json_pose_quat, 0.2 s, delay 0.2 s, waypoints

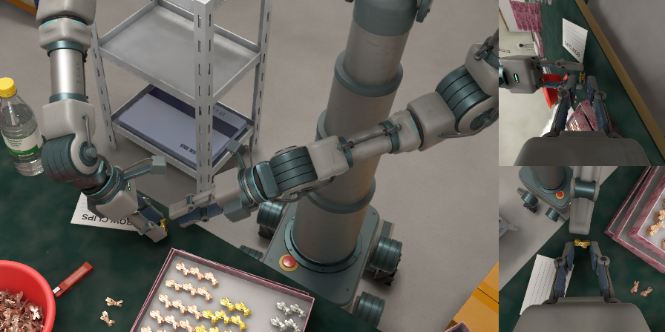R 357 -258 36, -23 47 -85, 81 58 10, 28. L 327 -219 52, 38 -75 -53, -25 47 -85, 19. Camera 866 79 936, -60 -20 -77, -38 92 6
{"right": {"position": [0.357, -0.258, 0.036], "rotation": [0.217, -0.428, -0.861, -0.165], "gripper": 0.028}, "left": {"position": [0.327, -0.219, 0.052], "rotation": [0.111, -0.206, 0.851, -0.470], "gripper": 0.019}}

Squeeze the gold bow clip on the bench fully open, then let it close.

{"right": {"position": [0.357, -0.257, 0.037], "rotation": [0.215, -0.429, -0.862, -0.164], "gripper": 0.026}, "left": {"position": [0.327, -0.218, 0.052], "rotation": [0.111, -0.205, 0.851, -0.471]}}
